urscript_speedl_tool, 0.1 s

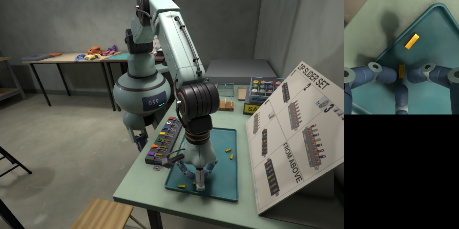R 41 418 363, -1 100 0, 0 0 100, 16, tips 0 -16 133, 14 9 133, -14 8 132. Base. Camera 433, -4 48 88, 100 8 0

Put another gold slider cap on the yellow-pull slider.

speedl(in_tool([0.000, -0.001, 0.022, 0.00, 0.00, 0.00]), a=5)
rq_move(236)
set_thumb([0.000, 0.053, -0.001])
set_index([-0.051, -0.034, 0.000])
set_middle([0.035, -0.022, -0.002])
set_base([0.000, 0.000, 0.00])
